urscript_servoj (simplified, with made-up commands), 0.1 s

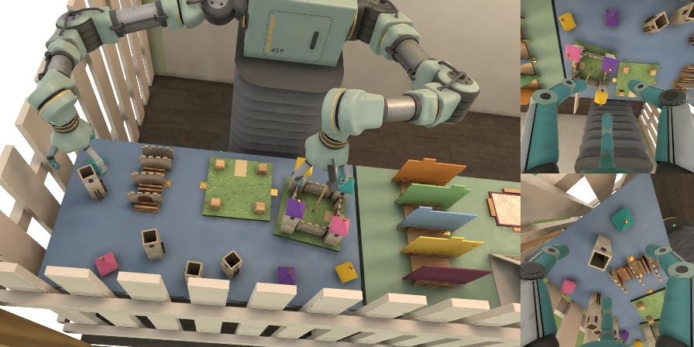R joints 53 74 -41 92 -147 131 27, 424 -534 184, 0 0 -100, -47 88 0, 120, tips 0 -68 146, 59 34 147, -59 34 147. L joints 107 18 -86 87 -117 124 -29, 500 49 342, 0 0 -100, 55 -83 0, 68, tips 0 42 147, 36 -21 147, -36 -21 147. Torso joints 391. Base. Camera 951 -149 1129, -49 8 -87, -4 99 11
right: servoj([0.9312, 1.2899, -0.7111, 1.6022, -2.5624, 2.2818, 0.4738])
right: rq_move(39)
right: set_thumb([0.000, -0.068, 0.146])
right: set_index([0.059, 0.034, 0.147])
right: set_middle([-0.059, 0.034, 0.147])
left: servoj([1.8699, 0.3152, -1.4954, 1.5221, -2.0502, 2.1684, -0.4976])
left: rq_move(133)
left: set_thumb([0.000, 0.042, 0.147])
left: set_index([0.036, -0.021, 0.147])
left: set_middle([-0.036, -0.021, 0.147])
set_torso([0.391])
set_base([0.000, 0.000, 0.0000])

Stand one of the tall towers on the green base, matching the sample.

right: servoj([0.9227, 1.2465, -0.7315, 1.5295, -2.5607, 2.2078, 0.3775])
right: rq_move(71)
right: set_thumb([0.000, -0.063, 0.147])
right: set_index([0.048, 0.028, 0.147])
right: set_middle([-0.048, 0.028, 0.147])
left: servoj([1.8355, 0.4631, -1.4978, 1.6209, -2.0807, 2.1678, -0.3497])
left: rq_move(131)
left: set_thumb([0.000, 0.043, 0.146])
left: set_index([0.037, -0.022, 0.147])
left: set_middle([-0.037, -0.022, 0.147])
set_base([0.000, 0.000, -0.0005])
